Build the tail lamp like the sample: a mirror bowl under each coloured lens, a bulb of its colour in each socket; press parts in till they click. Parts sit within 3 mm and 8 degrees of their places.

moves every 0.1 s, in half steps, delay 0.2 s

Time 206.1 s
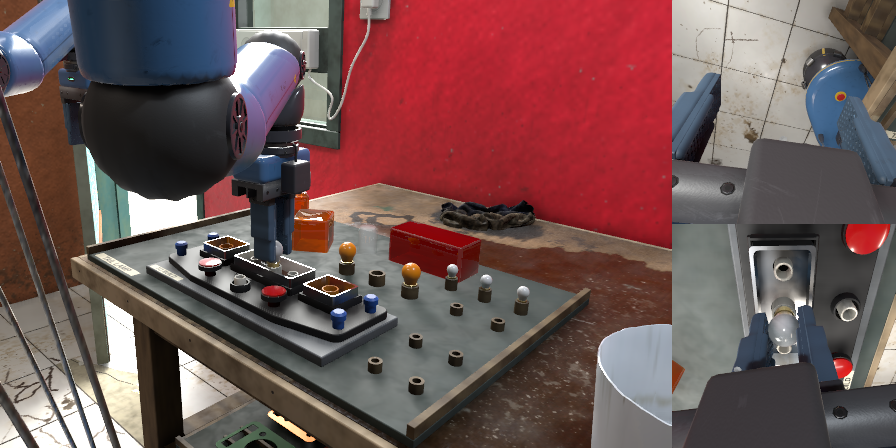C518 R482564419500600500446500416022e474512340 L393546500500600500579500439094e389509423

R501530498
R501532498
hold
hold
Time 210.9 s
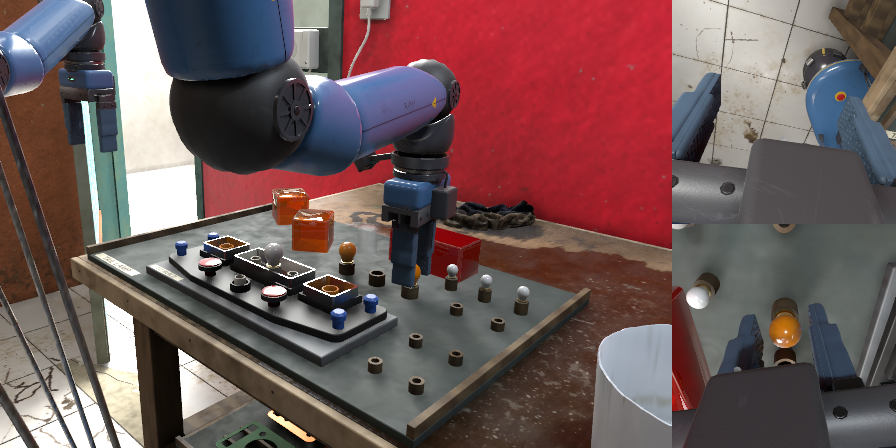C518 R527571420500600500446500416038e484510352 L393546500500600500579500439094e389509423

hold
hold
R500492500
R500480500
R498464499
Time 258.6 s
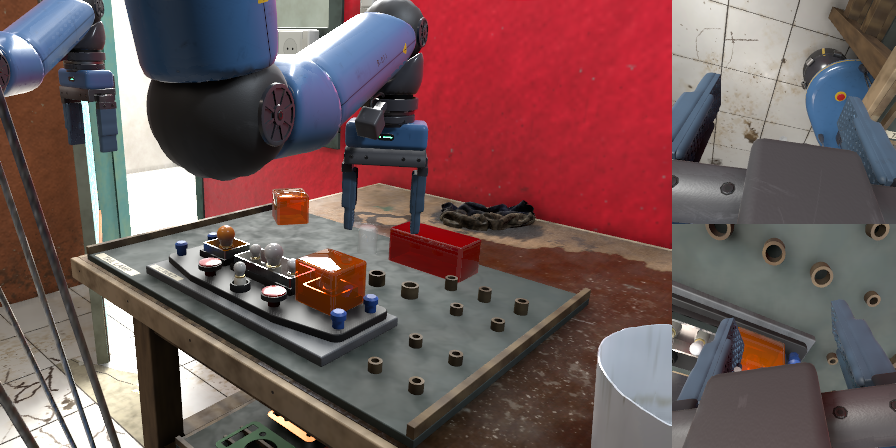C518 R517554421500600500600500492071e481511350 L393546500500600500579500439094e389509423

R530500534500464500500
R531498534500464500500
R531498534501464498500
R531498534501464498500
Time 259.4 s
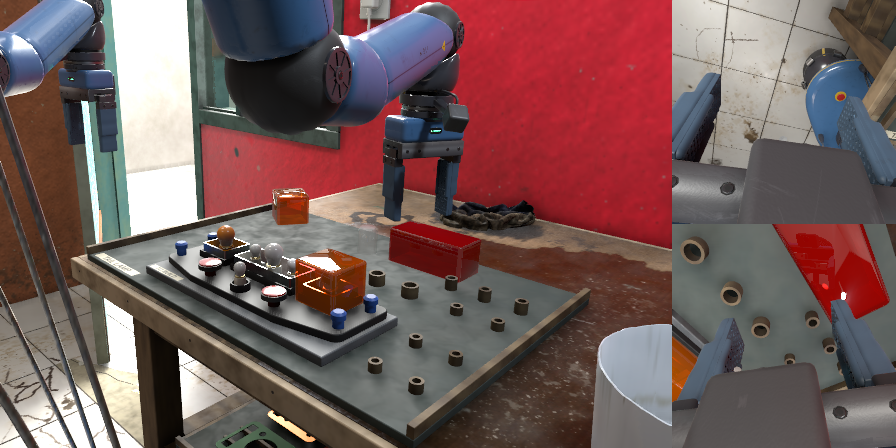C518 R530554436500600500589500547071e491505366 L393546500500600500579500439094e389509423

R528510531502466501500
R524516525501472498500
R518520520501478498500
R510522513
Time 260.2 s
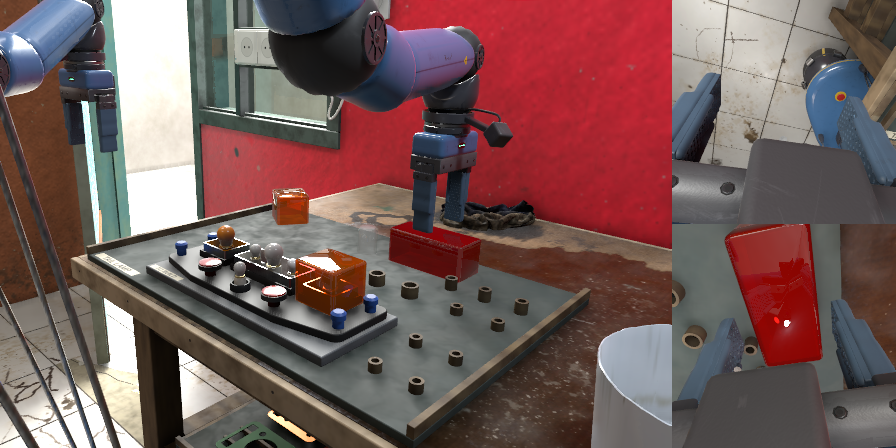C518 R539561446500600500567501574071e499498377 L393546500500600500579500439094e389509423

R498500499
hold
hold
R500508500
R500520500
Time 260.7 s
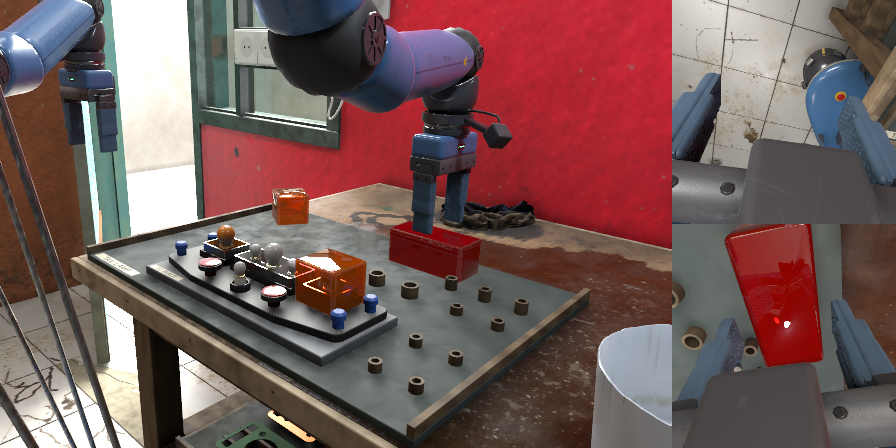C518 R539561446500600500568500574071e498498377 L393546500500600500579500439094e389509423

R500530500
R500536500
R500530500
R501518498
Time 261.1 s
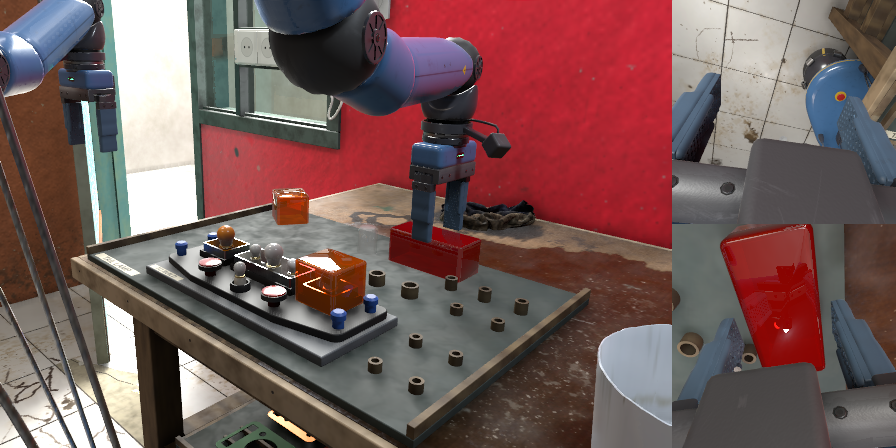C518 R539565446500600500568500574071e499498377 L393546500500600500579500439094e389509423

R501508498
hold
hold
R500498500500500500460
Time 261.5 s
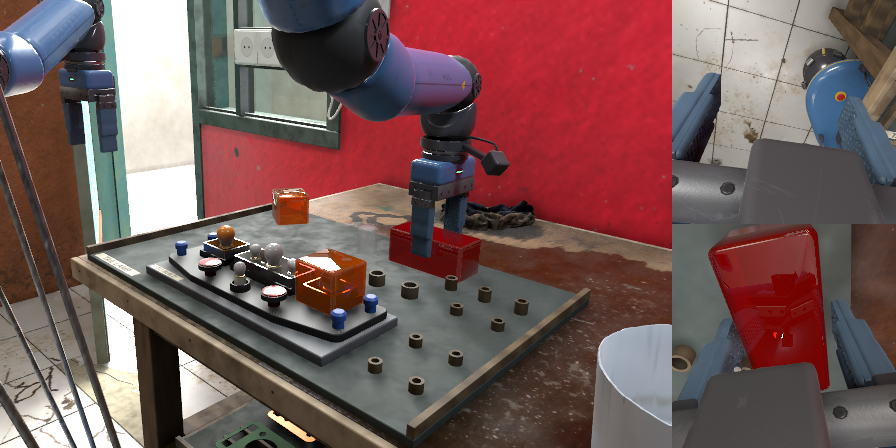C518 R539570446500600500568500574071e499497378 L393546500500600500579500439094e389509423

R498498499500500500460
R500500500500500500460
R500500500
hold
R500498500500500500460
R500498500500500500490
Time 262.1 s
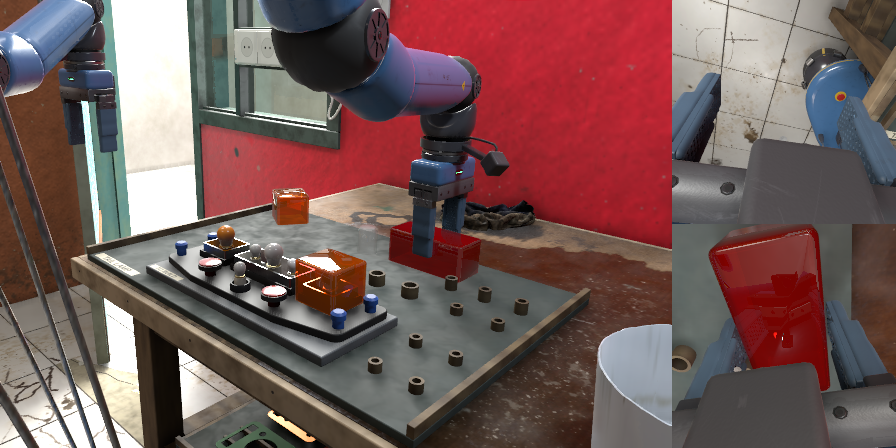C518 R539570446500600500568500574057e499497378 L393546500500600500579500439094e389509423

R500486500501500498490
R498468499501500498490
R489444495
R479424489
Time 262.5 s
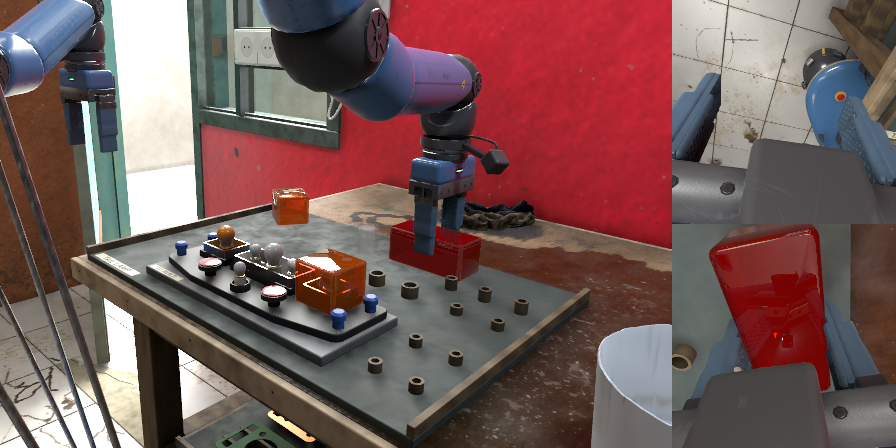C518 R539569446500600500568500574057e499497378 L393546500500600500579500439094e389509423

R459422479499500502500
R437432468
R421448461
R412466456
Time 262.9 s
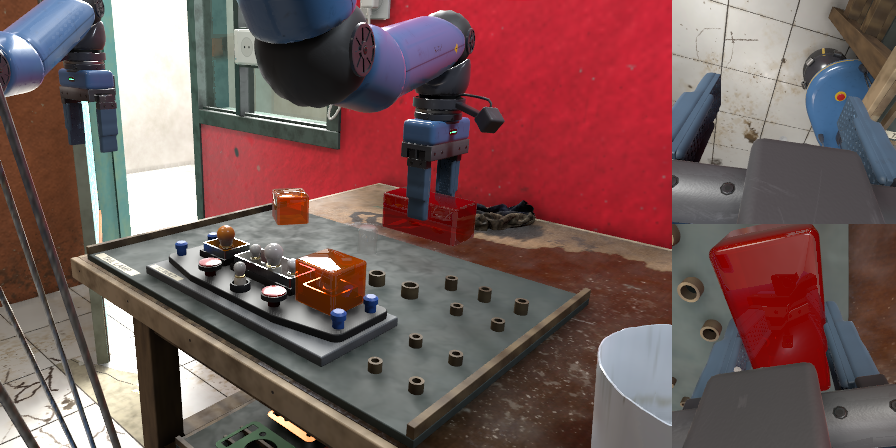C518 R534554444500600500568499574057e495501373 L393546500500600500579500439094e389509423

R409482454
R406492455
R404498455
R407502453
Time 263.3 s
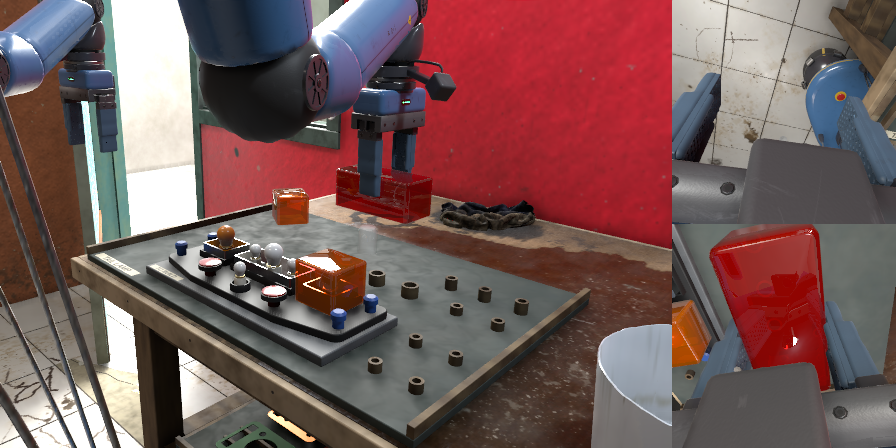C518 R516546434501600500568499574057e485507363 L393546500500600500579500439094e389509423

R409506454
R413508458
R428508464
R448508474
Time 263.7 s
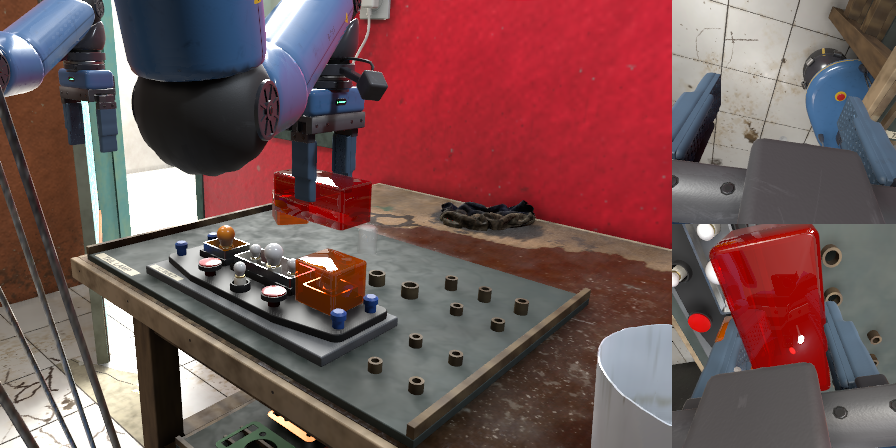C518 R495546425500600500568500574057e477511350 L393546500500600500579500439094e389509423

R471522486
R489538495
R498536499
R501524498
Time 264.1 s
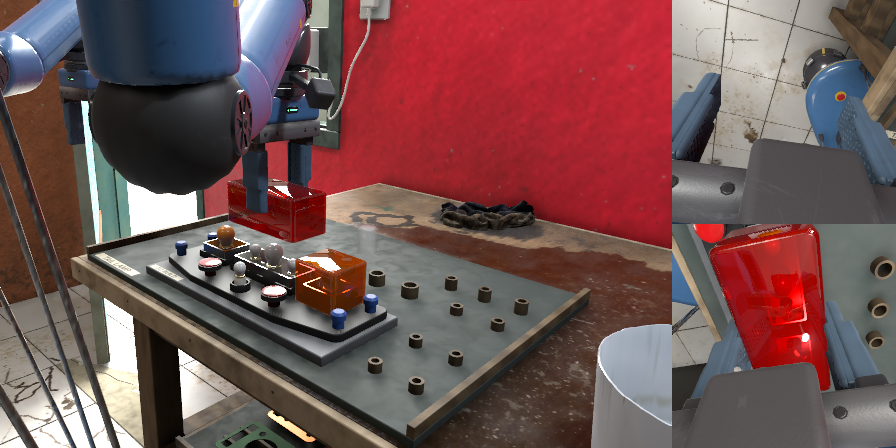C518 R483548419500600500568500574057e475512342 L393546500500600500579500439094e389509423

R501510498
hold
hold
R499512502
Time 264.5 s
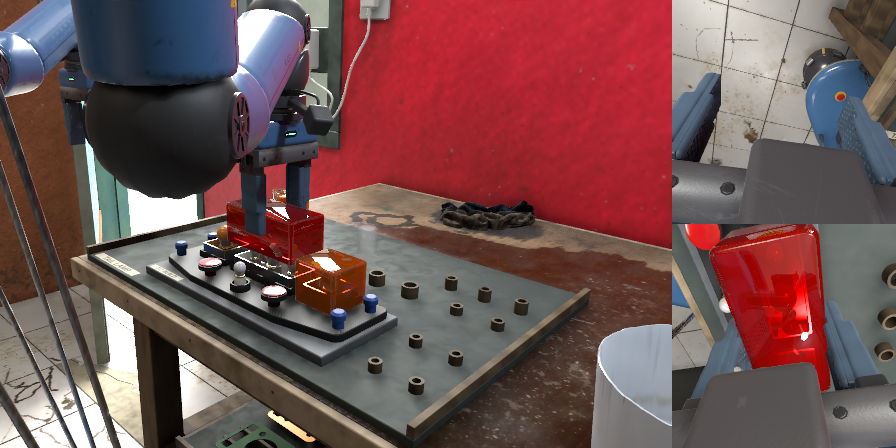C518 R483554419500600500568500574057e474512341 L393546500500600500579500439094e389509423

R499524502
R499528502
R500528500
R500524500
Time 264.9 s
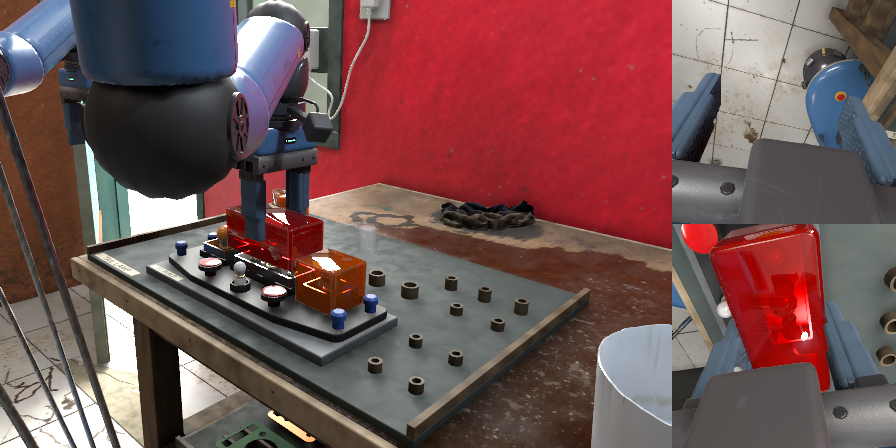C518 R483557419500600500568500574057e474512341 L393546500500600500579500439094e389509423

R500520500
R498518499
R500518500
R500520500
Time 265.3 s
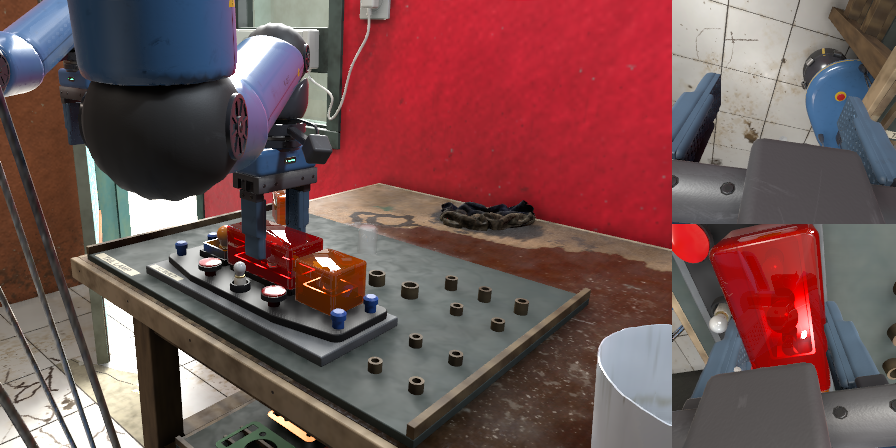C518 R483563419500600500568500574057e474512340 L393546500500600500579500439094e389509423

R500524500
R500530500
R500534500
R500534500500502500500
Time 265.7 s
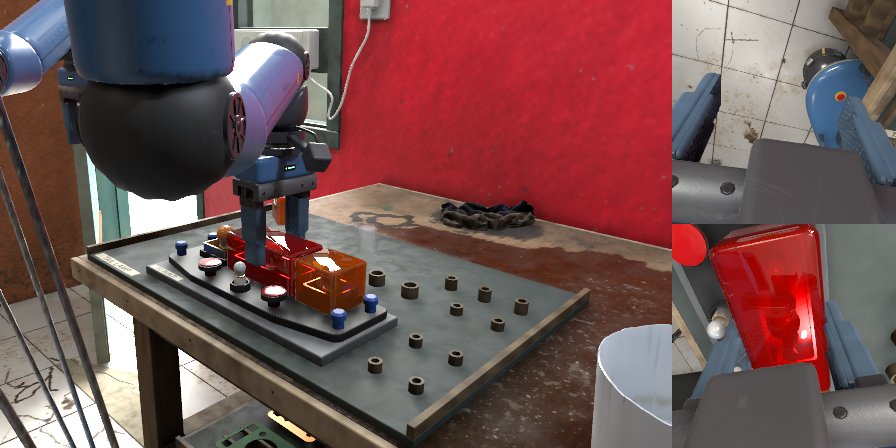C518 R483564419500600500568500574057e474512340 L393546500500600500579500439094e389509423

hold
hold
R500522500 L516500504500496500478
R500514500500502500510 L535498505500490500500
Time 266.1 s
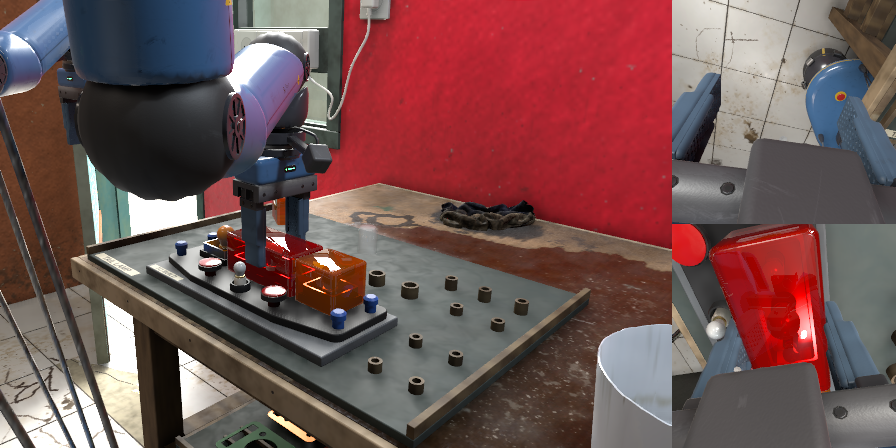C518 R483564419500600500568500574057e474512340 L393546500500600500579500439094e389509423

R500508500500502500505 L563498504500482500500
R499504502500502500508 L587498503500474500500
L601500500498470499500
R500496500 L606500500498468499500
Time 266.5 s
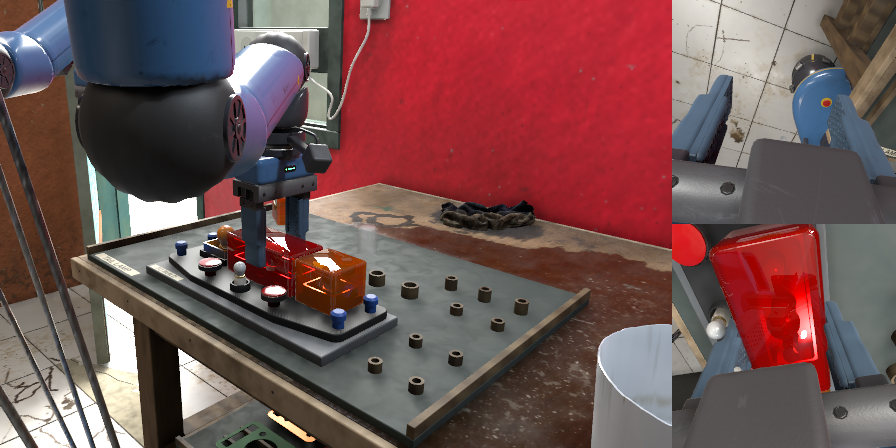C518 R483565419500600500568500574062e474512339 L403546500500600500585500448072e391509424

R501486498 L606498500500468500500
R500472500 L607498498500468500500
R500452500 L608500499501468498500
R503440497 L608500501501468498500
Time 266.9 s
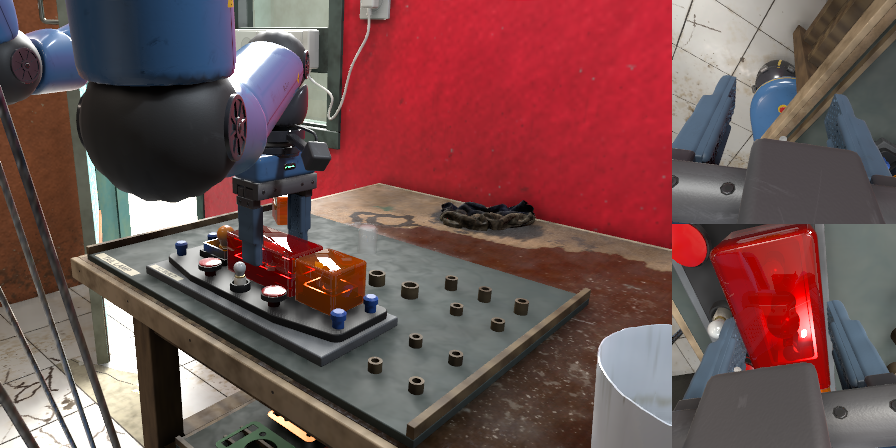C518 R483564419500600500568500573065e474512340 L423546500499600500594500467072e398508428

R521442485 L608500501501468498500
R540452471 L608502501501468498500
R559468455 L608506501501466498500
R572480445 L606512500501468498500
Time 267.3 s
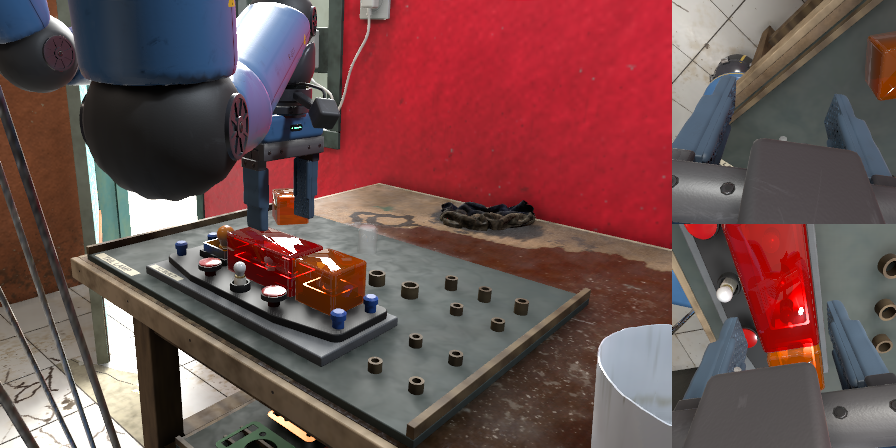C518 R485552417500600500568500573065e474512340 L447546500500600500600500491072e408504433

R579492439 L600524499500470500500
R581498440 L591538500500472500500
R581502440 L566548501501480498500
R578502441 L540552501501488498500
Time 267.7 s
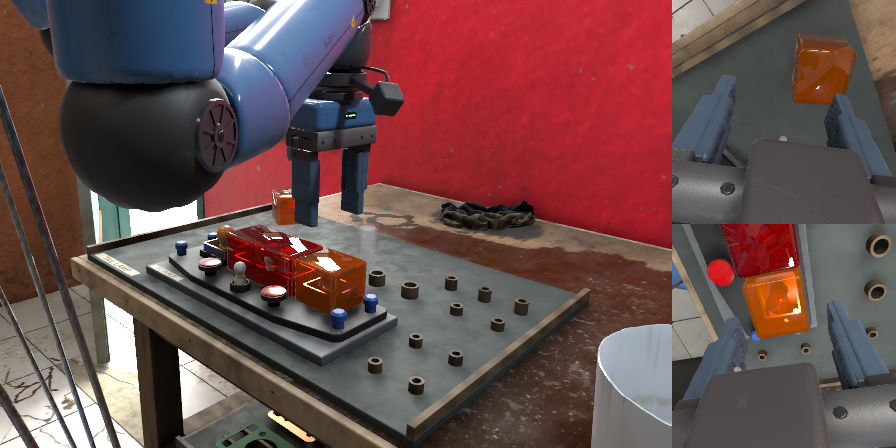C518 R502547404499600501568500573065e474512335 L473550500499600500598501518072e420497439

R575500442 L517542500501494498500
R574500446 L504526502
R562500454 L499512502
R549502464
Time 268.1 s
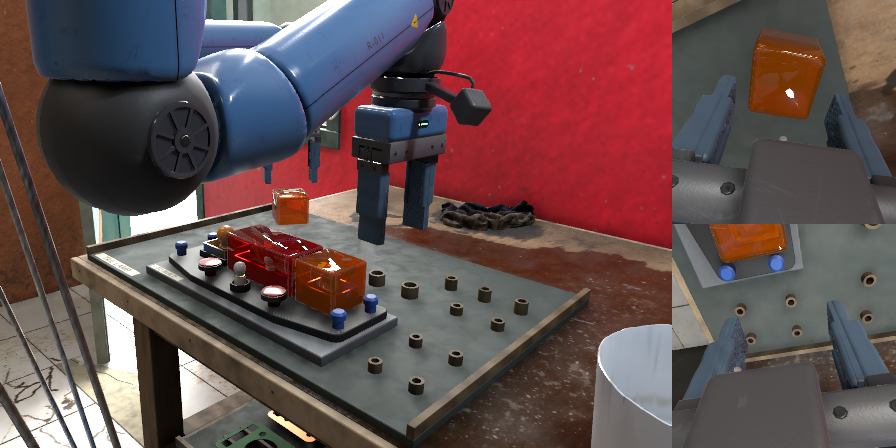C518 R519547392499600501568500573065e472512332 L481560500499600500597501526072e427493442

R533504477
R515504489 L498500499
R506502496
hold
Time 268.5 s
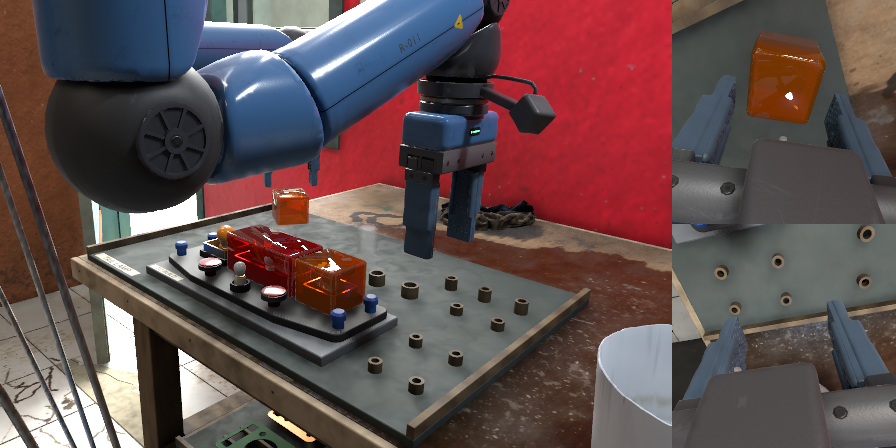C518 R528547385499600500568500573065e472512333 L481561500500600500597500526072e427493442

hold
hold
L500510500500498500500
L500522500
L500532500
